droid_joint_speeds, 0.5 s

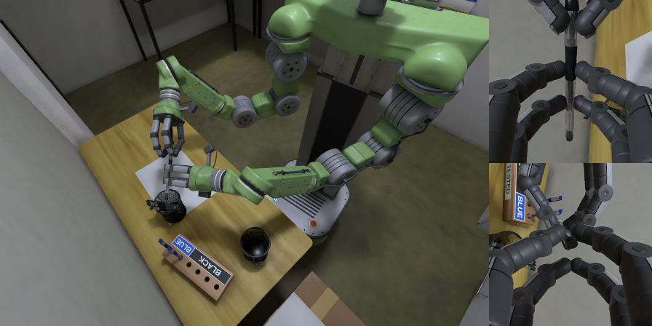R joints 36 -4 75 72 108 -125 21, 560 -276 281, 71 57 -41, 46 6 89, 4, tips 19 -11 146, 18 9 146, -18 6 147, -18 -6 147. L joints -25 8 71 42 71 -73 13, 596 -235 249, 33 -91 -25, -63 -2 -78, 5, tips 19 10 146, 18 -11 146, -18 -10 146, -18 10 146. Torso joints 516. Base. Camera 732 172 805, -43 -39 -82, -63 78 -4

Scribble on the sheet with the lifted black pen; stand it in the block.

[0.00, -0.01, 0.01, 0.00, 0.00, 0.00, 0.03, 0.93, 0.000, -0.010, 0.002, 0.000, 0.012, 0.003, 0.000, 0.016, 0.006, 0.000, -0.016, 0.006, 0.00, 0.00, 0.00, 0.00, 0.00, 0.00, 0.00, 1.00, 0.000, 0.000, 0.000, 0.000, 0.003, -0.001, 0.000, 0.003, -0.001, 0.000, -0.002, -0.001, 0.000, 0.000, 0.000, 0.000]
